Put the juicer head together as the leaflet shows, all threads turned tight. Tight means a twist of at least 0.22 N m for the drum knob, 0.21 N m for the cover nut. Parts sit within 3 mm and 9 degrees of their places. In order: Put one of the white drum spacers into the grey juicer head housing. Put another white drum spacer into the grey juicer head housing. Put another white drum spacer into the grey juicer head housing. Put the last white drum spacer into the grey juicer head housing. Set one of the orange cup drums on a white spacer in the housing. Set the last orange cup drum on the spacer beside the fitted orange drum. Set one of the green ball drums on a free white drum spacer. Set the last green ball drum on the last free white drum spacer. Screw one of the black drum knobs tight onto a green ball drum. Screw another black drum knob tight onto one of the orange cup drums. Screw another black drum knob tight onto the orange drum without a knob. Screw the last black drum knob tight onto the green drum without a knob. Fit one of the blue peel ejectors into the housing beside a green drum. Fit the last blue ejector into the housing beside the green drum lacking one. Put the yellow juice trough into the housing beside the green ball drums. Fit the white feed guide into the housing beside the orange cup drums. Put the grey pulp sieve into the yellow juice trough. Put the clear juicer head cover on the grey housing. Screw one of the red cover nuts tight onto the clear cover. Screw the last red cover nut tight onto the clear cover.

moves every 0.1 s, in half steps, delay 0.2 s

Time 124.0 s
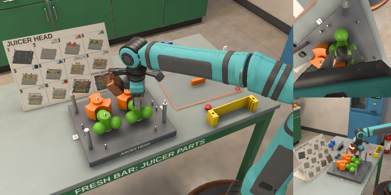C543 R492693450500600500518501402048

R501498498500370500500
R501498499500370500500
R502498499500372500500
R502498499502372499500
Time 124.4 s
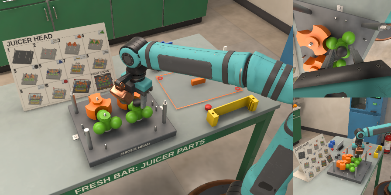C543 R492693450499600500584501445048

R502498500502372500478
R502498500500428500500
R502498499500516500500
R503498499500590500500
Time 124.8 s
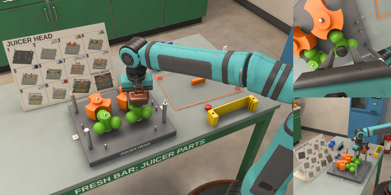C543 R492693450499600500597501524040

R504498499500622500500
R504498499498630500500
R504498500498632500500
R504498499498632501500
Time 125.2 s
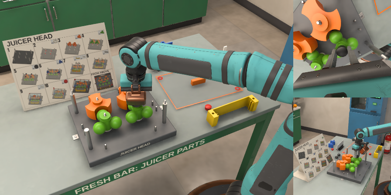C543 R492693450499600500600501493033

R504498500500632500500
R504498499500632500500
R506498499498632499500
R505498498498632499500
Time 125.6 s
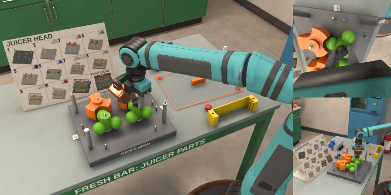C543 R492693450499600500563501423033

R504498499498632499500
R506498498498632500500
R506498497498630500500
R506498498498630501500
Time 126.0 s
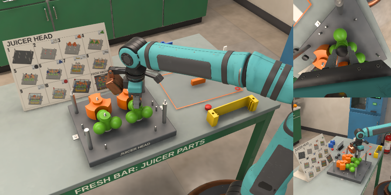C543 R492694450499600500487500401033

R505498497498632501500
R506498497499626501500
R504498498498616499500
R505498498498600499500
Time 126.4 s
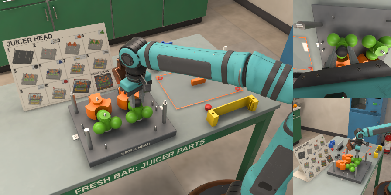C543 R492694450499600500419500442033

R504498501500584500504
R504498500500568500500
R504498500500556500500
R504498500500540500500
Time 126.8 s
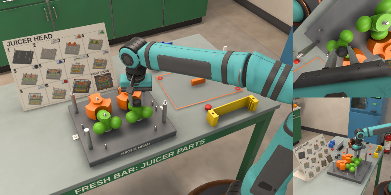C543 R492694450499600500400499501033

hold
hold
hold
R502498499500500500500
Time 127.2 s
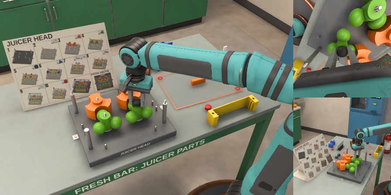C543 R492694450499600500403499526033

R502498499500498500504
hold
hold
R502498499500500500500
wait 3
R502498499500500500512
R502498499500502500500
R504496499500504500500
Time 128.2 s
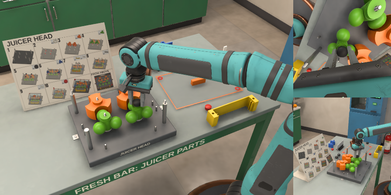C543 R492694450499600500403499526032

hold
hold
R502496499
R502490499499500498500
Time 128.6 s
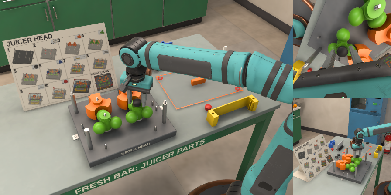C543 R492693450499600500404499527044

R504474501
R509454502499498498510
R524440510499494498500
R542436523500486500500
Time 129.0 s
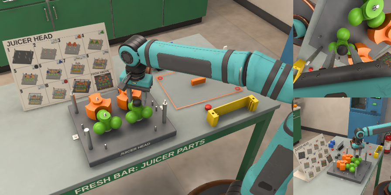C543 R492691450500600500404500528044

R569452539500478500500
R593474553500468500500
R613496562500462500500
R622510570502458500500
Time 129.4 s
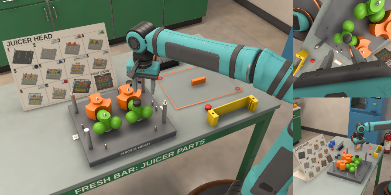C543 R501681455500600500402500518054

R627518573502454500500
R628520573502452500500
R628520573502452500500
R628520573502454498500
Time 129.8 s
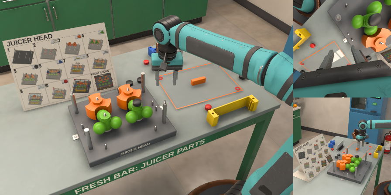C543 R523683468500600500400500491054

R630520574502456498500
R629522574501456498500
R629522574501456498500
R628520576501456498500
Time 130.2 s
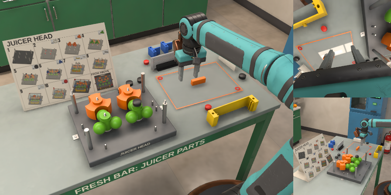C543 R546687482499600500407499463054

R630520575503456499500
R630520575501456498500
R630524573502456497500
R626530573503456497500
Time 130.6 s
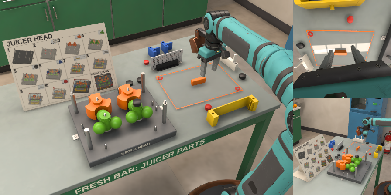C543 R569691495499600499421499439054

R623542571501458499500
R617554569501460499500
R611564565500462497500
R604570561500464497500
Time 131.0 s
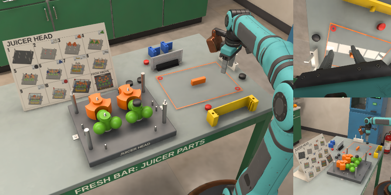C543 R591697509499600500440499420054

R591564552501468497500
R572554541502474499500
R548536526502484499500
R528520514501490497500
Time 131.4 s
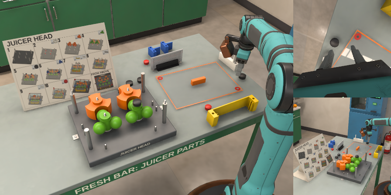C543 R609709520499600500459499409054

R513506506501496497500
hold
hold
hold
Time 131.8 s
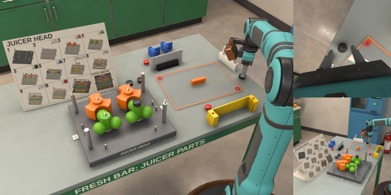C543 R614713522500600500465500406054

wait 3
R497498497
hold
R497498497
hold
hold
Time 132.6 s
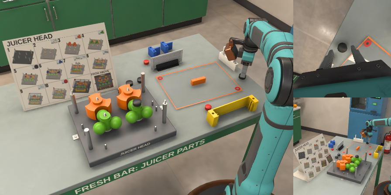C543 R614713522500600500464500407054

R497508497
R497520497
R497530497
R499528496500502500500
R499520496
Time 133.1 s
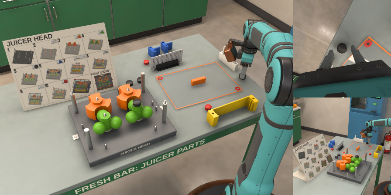C543 R614715522500600500464500407054

R499510498500500500462
R499504498
hold
hold
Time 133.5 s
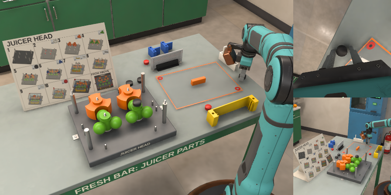C543 R614719522500600500464500407034

hold
R499496498
R497488497500498500500
R486472492500492500500
R471452485500484500500
R449432478500474500500
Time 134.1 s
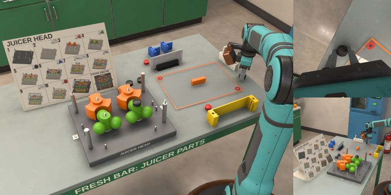C543 R613718522500600500465500406033

R429420471501462502500
R411414465501452502500
R401414460500446500500
R393422456500442500500
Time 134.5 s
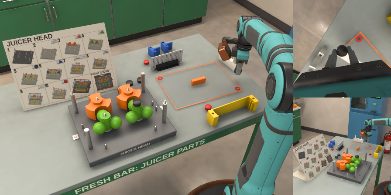C543 R604707518500600500483500402033

R386436453500438500500
R378452452500432502500
R374464451500430502500
R370474450499428502500
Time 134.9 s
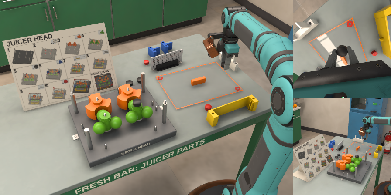C543 R584694511501600500520500402033

R368478447499428502500
R368480447499426502500
R369480448499426502500
R368482447499426502500
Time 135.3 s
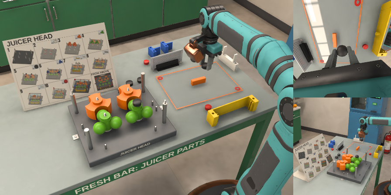C543 R561689502501600501561500421033

R368482448499428501500
R367482446498428501500
R367482447498426501500
R367484448499426503500
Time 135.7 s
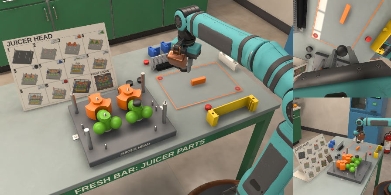C543 R537686493501600500590500456033

R368486449499426502500
R368492449500426502500
R369500449500428500500
R373514449500430500500
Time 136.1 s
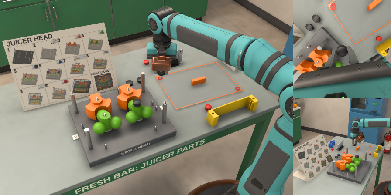C543 R513683483500600500600500501033

R383524452498434502500
R401528460498446501500
R423526470499458502500
R453518482499474502500
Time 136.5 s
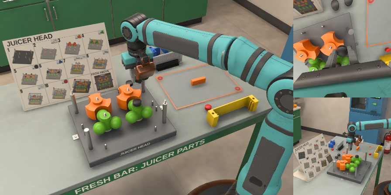C543 R490686475501600500590499543033

R477510488499484502500
R493502496
hold
hold
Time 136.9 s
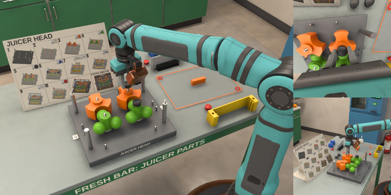C543 R482689471500600500582500557033

hold
R501498498
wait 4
R503498499
R504498501
hold
hold
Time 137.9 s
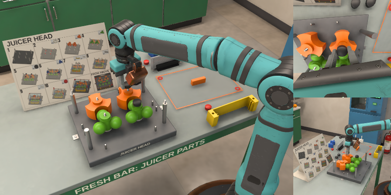C543 R482689471500600500582500557033

hold
R506498499
R507500497503500499500
R507504497
R504506498
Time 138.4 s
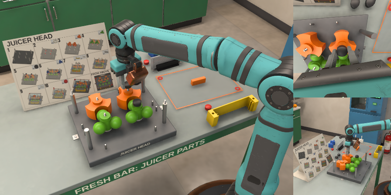C543 R482689471500600500582500557033

R503508499
R503510499
R501508498
R501510498498508499504
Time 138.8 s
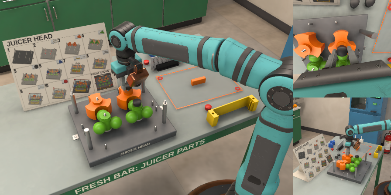C543 R482691471500600501582499557033

R501512498498546499500
R503512499500588500500
R502512501500618500500
R502512501500628500500
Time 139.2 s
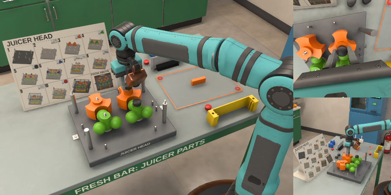C543 R482691471500600500590500544033

R502512500500632500500
R502510500500632500500
R502510500500632500500
R503510501500630500500
